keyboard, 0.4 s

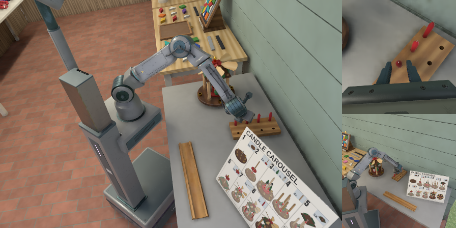R 262 961 951, 38 82 42, 74 0 -67, 34. Base. Camera 1027, -10 67 73, 99 14 0

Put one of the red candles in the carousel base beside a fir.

> d6 f12 w6
